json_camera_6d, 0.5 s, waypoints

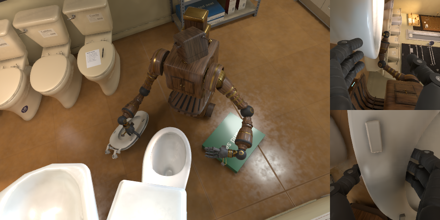R -267 228 2036, 40 60 69, -73 -25 64, 72, tips 0 -48 145, 23 46 147, 0 42 147, -23 38 146. L 307 298 1630, -96 -6 26, -20 -49 -85, 75, tips 0 47 145, 23 -45 147, 0 -45 147, -23 -45 147. Camera 2027, -12 -48 -87
{"right": {"position": [-0.267, 0.228, 2.036], "rotation": [-0.557, 0.757, -0.340, -0.728, -0.249, 0.639], "gripper": 0.072, "thumb": [0.000, -0.048, 0.145], "index": [0.023, 0.046, 0.147], "middle": [0.000, 0.042, 0.147], "ring": [-0.023, 0.038, 0.146]}, "left": {"position": [0.307, 0.298, 1.630], "rotation": [-0.183, 0.869, -0.460, -0.199, -0.491, -0.848], "gripper": 0.075, "thumb": [0.000, 0.047, 0.145], "index": [0.023, -0.045, 0.147], "middle": [0.000, -0.045, 0.147], "ring": [-0.023, -0.045, 0.147]}}

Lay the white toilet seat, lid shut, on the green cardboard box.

{"right": {"position": [-0.302, 0.157, 1.933], "rotation": [-0.559, 0.755, -0.342, -0.387, 0.128, 0.913], "gripper": 0.057, "thumb": [0.000, -0.024, 0.142], "index": [0.023, 0.026, 0.145], "middle": [0.000, 0.028, 0.145], "ring": [-0.023, 0.028, 0.145]}, "left": {"position": [0.307, 0.297, 1.630], "rotation": [-0.184, 0.868, -0.461, -0.198, -0.492, -0.848], "gripper": 0.075, "thumb": [0.000, 0.047, 0.145], "index": [0.023, -0.045, 0.147], "middle": [0.000, -0.046, 0.147], "ring": [-0.023, -0.045, 0.147]}}
